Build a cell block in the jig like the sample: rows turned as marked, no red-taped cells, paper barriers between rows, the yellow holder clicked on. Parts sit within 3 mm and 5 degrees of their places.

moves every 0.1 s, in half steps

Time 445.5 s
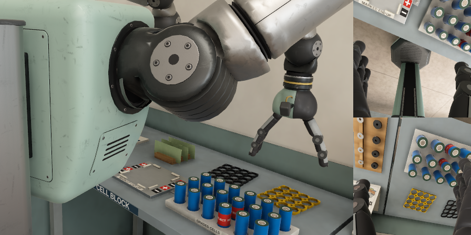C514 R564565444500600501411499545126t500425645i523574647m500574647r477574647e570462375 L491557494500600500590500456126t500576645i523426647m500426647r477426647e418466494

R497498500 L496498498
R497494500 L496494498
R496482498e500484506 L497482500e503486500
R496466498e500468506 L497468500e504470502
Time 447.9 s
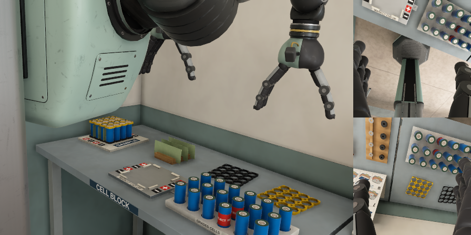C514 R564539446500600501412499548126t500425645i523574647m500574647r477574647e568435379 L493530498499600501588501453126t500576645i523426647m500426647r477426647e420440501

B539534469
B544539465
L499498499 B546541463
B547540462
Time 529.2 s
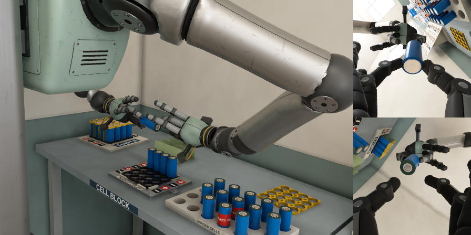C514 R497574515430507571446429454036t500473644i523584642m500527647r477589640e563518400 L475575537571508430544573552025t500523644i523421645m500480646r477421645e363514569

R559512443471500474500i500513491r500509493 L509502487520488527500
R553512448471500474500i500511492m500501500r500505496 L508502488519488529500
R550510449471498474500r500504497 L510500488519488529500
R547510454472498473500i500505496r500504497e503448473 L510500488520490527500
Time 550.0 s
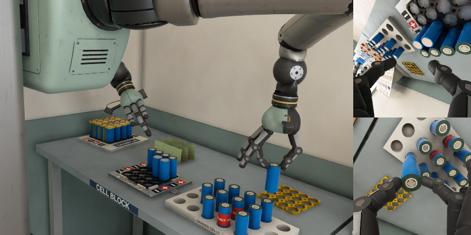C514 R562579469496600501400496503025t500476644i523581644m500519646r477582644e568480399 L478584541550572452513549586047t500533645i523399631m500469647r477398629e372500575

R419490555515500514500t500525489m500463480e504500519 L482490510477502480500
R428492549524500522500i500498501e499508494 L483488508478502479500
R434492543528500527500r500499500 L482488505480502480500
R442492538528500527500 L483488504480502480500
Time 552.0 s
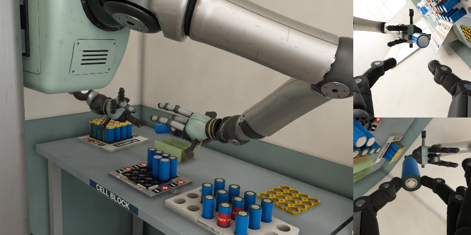C514 R499573514431518570441430459025t500477644i523578645m500519646r477577645e564515400 L470574541567498426553572545047t500533645i523399631m500469647r477398629e364518568

R442498546525500521500
R447500544520502518500
R457498537512502510500
R469498525
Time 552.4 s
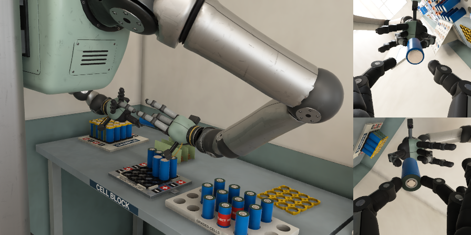C514 R488573523430499571450429450025t500477644i523578645m500519646r477577645e559528411 L470574541567498426553572545047t500533645i523399631m500469647r477398629e364518568

R485498512
R494498501500500500500
R499498497
hold
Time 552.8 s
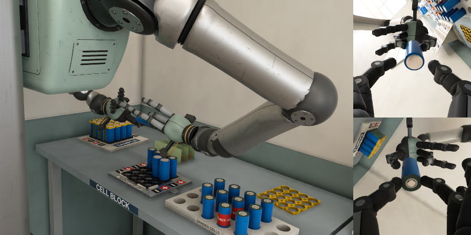C514 R485573526430498571450429449025t500477644i523578645m500519646r477577645e559529413 L470574541567498426553572545047t500533645i523399631m500469647r477398629e364518568

hold
hold
L502500497
R501498496
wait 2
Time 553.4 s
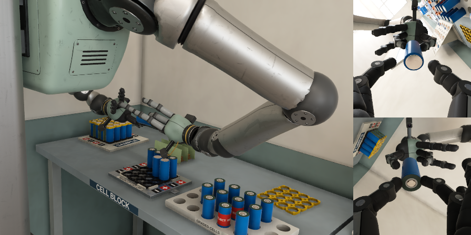C514 R485573526430498571450429449025t500477644i523578645m500519646r477577645e559529413 L471574541567498426553572545047t500533645i523399631m500469647r477398629e364518568

hold
L503502495496500495500t500497500i500498498m500503500
L507504490492500490500t500496500m500505500
L507504490t500496500
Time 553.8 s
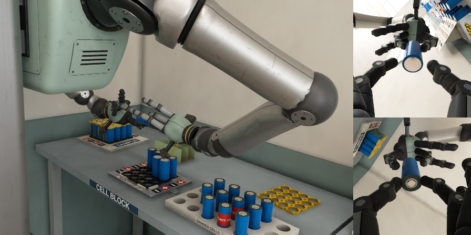C514 R485573526430498571450429449025t500477644i523578645m500519646r477577645e559529413 L472575540567492426556571543042t500531645i523400632m500472647r477398629e365521567

L504500493498500499500t500496500m500505500
Lt500496500m500505500
Lt500496500m500505500
L499498497t500496500m500505500
Lt500496500m500505500
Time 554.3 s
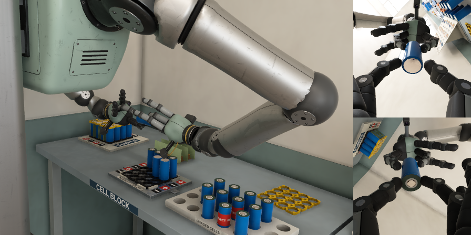C514 R485573526430498571450429449025t500477644i523578645m500519646r477577645e559529413 L472575540566492426556571542031t500526645i523400632m500478647r477398629e366522567

Lt500496500m500499500
Lt500501500m500501499
Lt500491497i500499499m500516494r500502502
Lt500482493i500502501m500531486r500505504
Lt500475489i500505504m500538480r500506505
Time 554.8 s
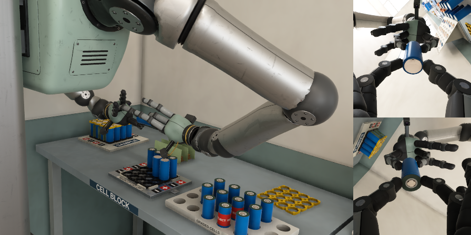C514 R485573526430498571450429449025t500477644i523578645m500519646r477577645e559529413 L472575539566492426556571542027t500524644i523402633m500480646r477399631e366522567

Li500506505m500536481r500506505
Rt500519493m500471487 Li500504503m500536481r500506505
R501498496t500507498m500490497 Lt500481493i500504503m500529487r500506505
Rt500499500m500500501 Lt500488497i500504503m500520493r500507505
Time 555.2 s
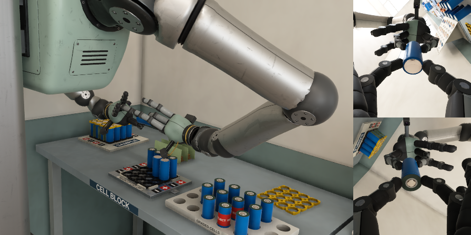C514 R485573526430498571450429449027t500476644i523578645m500520647r477577645e559529413 L472575539566492426556571542026t500524644i523409639m500480646r477407638e366522567

R504498493m500501500 Lt500490497m500517494
R510498488
R526500471498500499500t500500499m500500499 L500502500507500504500m500517494r500503502e506482509
R538502456495500497500t500497500i500502499m500503500r500502499 L502506501514498511500
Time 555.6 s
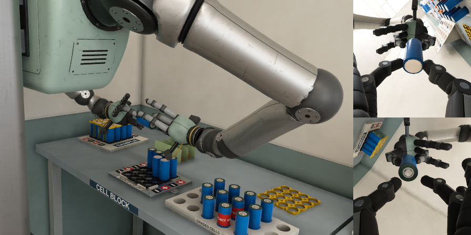C514 R489573522430500571450429450028t500475644i523578645m500521646r477577645e560527410 L472575540567496426554571545027t500525644i523412640m500480646r477412641e366520567

R550504442487500487500t500493500i500513493m500509500r500512494 L504506501521496519500
R552508434478500479500t500492501i500517490m500510500r500514492 L504508501525496524500
R549508436475500476500t500494501i500517489r500517490e521426449 L503508502528496523500
R541510443473498475500i500512491r500512492e516432458 L502508501528496523500
